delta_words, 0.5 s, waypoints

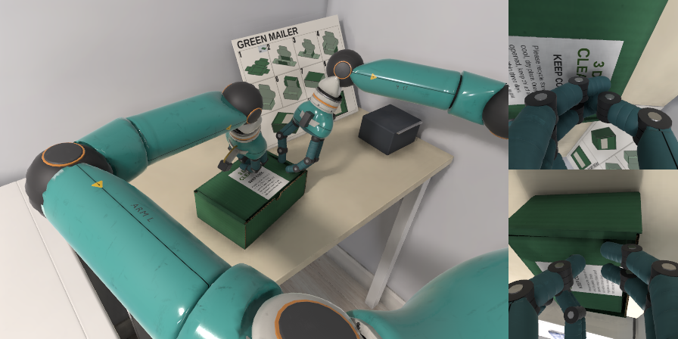R 85 521 660, -42 90 -13, 70 22 -68, 14, tips 0 -16 145, 12 15 147, -12 15 147. L -5 525 655, 5 90 43, -81 -22 55, 0, tips 0 -1 140, 12 7 141, -12 3 143. Base. Camera 617, 1 64 77, 100 -2 0

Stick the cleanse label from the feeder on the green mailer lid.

R down 7 tipaway 0 open 5t500501500i500510504m500500500 L right 22 down 9 near 17 tipaway 0t500480486i500514491m500518489 B500500500
